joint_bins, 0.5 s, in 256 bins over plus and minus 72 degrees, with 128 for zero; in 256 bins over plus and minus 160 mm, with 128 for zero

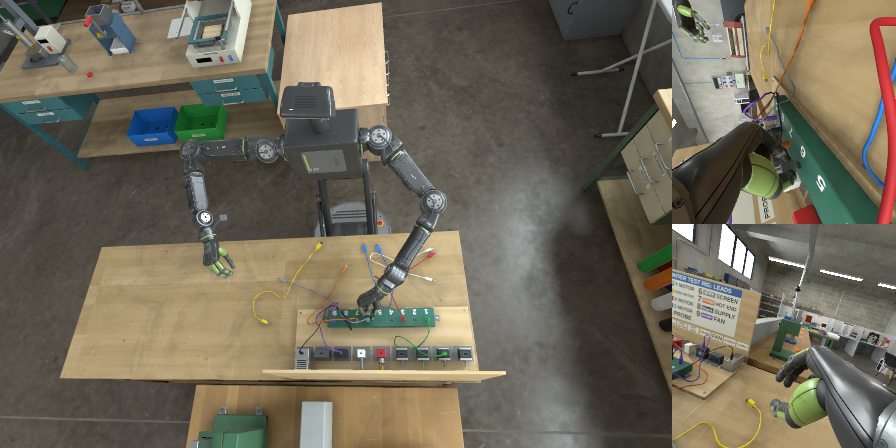R joints 41 95 -53 109 133 -10 -20, 495 -381 224, 42 45 -79, 88 0 47, 24, tips 15 27 124, 24 66 125, 6 67 125, -10 40 66, -21 39 59. L joints 71 39 -90 74 107 -21 -97, 654 144 69, 75 -3 -66, 7 100 4, 2, tips 16 -35 124, 18 -60 126, 7 -45 62, -10 -43 55, -22 -42 50. Torso joints 466. Base. Camera 938 236 1492, -44 -14 -89, -2 99 -15

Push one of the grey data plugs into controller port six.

128 128 128 128 127 128 128 65 128 128 128 128 128 128 128 128 128 128 128 128 128 128 128 125 126 128 124 135 129 119 0 129 121 123 129 134 123 128 128 128 128 128 128 128 128 128 129 128 128 128
